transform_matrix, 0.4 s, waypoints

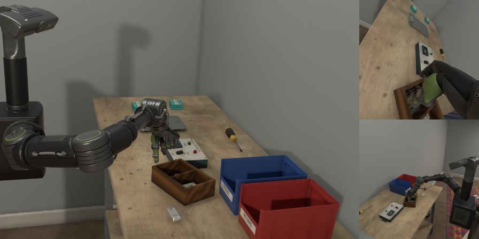R 510 -9 96, 0 -11 -99, 57 82 -9, 42, tips 16 9 113, 17 86 112, 6 50 70, -12 46 63, -26 44 57. Camera 191 -1323 727, 26 90 -35, 97 -25 6
matrix: -0.823 0.569 0.005 0.510 0.564 0.817 -0.115 -0.009 -0.069 -0.092 -0.993 0.096; gripper: 0.042; thumb: 0.016 0.009 0.113; index: 0.017 0.086 0.112; middle: 0.006 0.050 0.070; ring: -0.012 0.046 0.063; little: -0.026 0.044 0.057

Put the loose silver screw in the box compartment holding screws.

matrix: -0.984 0.144 -0.105 0.458 0.143 0.990 0.018 0.062 0.106 0.003 -0.994 0.088; thumb: 0.016 0.010 0.113; index: 0.017 0.089 0.112; ring: -0.012 0.046 0.062; little: -0.026 0.044 0.058
